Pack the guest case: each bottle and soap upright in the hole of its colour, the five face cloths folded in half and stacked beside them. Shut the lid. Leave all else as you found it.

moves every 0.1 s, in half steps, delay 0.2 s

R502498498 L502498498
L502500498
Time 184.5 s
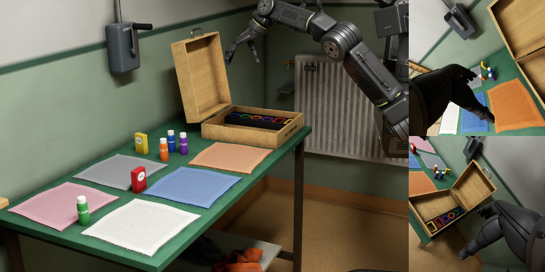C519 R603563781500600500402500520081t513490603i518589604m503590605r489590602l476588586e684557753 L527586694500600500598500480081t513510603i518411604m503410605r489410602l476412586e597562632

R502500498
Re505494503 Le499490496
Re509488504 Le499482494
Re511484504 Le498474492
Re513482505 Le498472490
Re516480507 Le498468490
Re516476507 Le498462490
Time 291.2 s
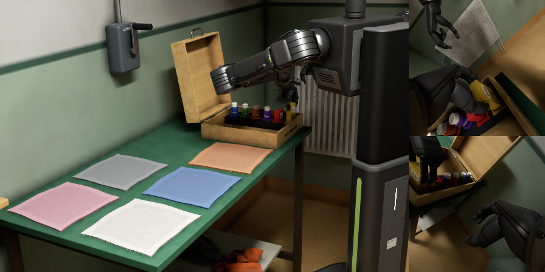C519 R610634807500600500403500525038t513514605i520564606m505565606r491534555l482533550e699570776 L581650763500600501449501414045t513492604i520434605m505434605r491464547l482465543e512603693

L500498498
hold
hold
L499496496
hold
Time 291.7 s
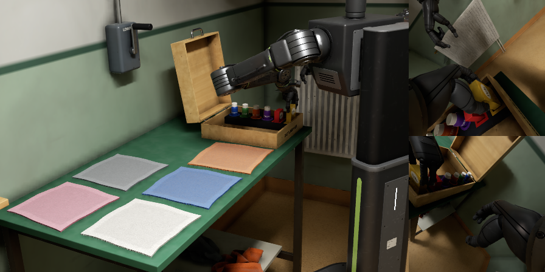C519 R610634807500600500403500525038t513514605i520564606m505565606r491534555l482533550e699570776 L581651763500600501449501414045t513492604i520434605m505434605r491464547l482465543e512603693

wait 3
L500498498
L500500500
L500502500
L500506498
L500508498
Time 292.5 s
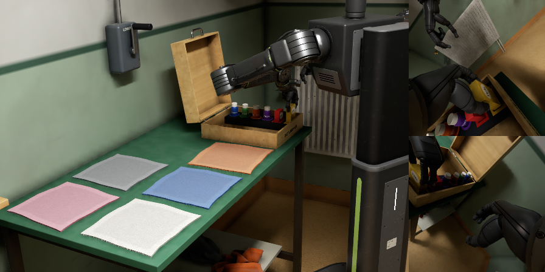C519 R610634807500600500403500525038t513514605i520564606m505565606r491534555l482533550e699570776 L581651763500600501449501414045t513492604i520434605m505434605r491464547l482465543e512603693

L499510496
L499512496
L499512496
L500512498
L500512498
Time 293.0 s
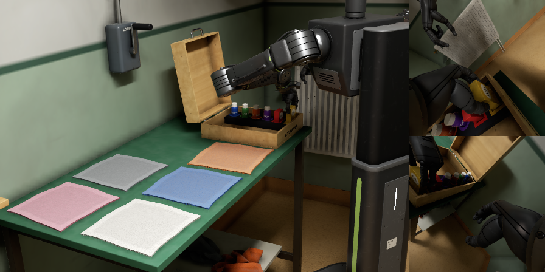C519 R610634807500600500403500525038t513514605i520564606m505565606r491534555l482533550e699570776 L581653763500600501449500414045t513492604i520434605m505434605r491464547l482465543e513604693

L500512498
L500512498
L500512498
L499510496
L499508496
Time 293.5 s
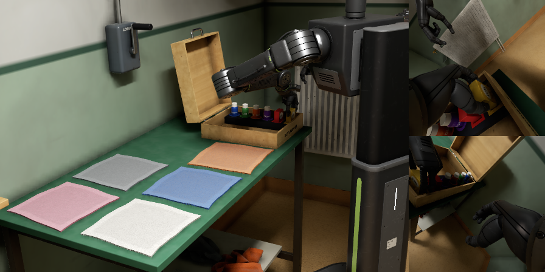C519 R610634807500600500403500525038t513514605i520564606m505565606r491534555l482533550e699570776 L581656763500600501449501414045t513492604i520434605m505434605r491464547l482465543e513606693

hold
L500502498
hold
hold
Lt501485499i499507499m501508498
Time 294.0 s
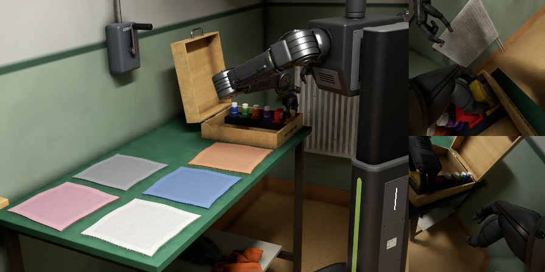C519 R610634807500600500403500525038t513514605i520564606m505565606r491534555l482533550e699570776 L581657763500600501449501414045t513492604i520434605m505434605r491464547l482465543e514606692

Lt501493500i499503500m500504499
Lt500501500i500499500m499500500
Lm499499500
Lt500501500i500498500m500498500
Lt500501500i500498500m500498500
Lt500503500i500497500m500497500
Lt500504500i500494500m500493500r500500502l500501501
Lt500502500m501494500r500500503l500502504
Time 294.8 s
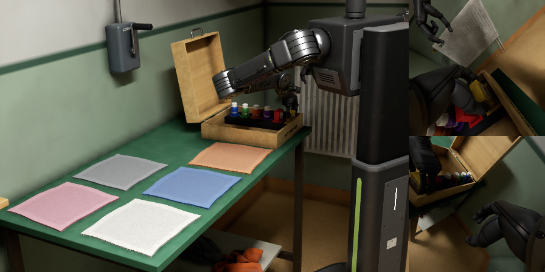C519 R610634807500600500403500525038t513514605i520564606m505565606r491534555l482533550e699570776 L581657763500600501449501414050t513494605i520431605m504432605r491464547l482465543e514606692

Lr500501503l500501503
Lr500502506l501502503
Lt500499500l501501504
hold
hold
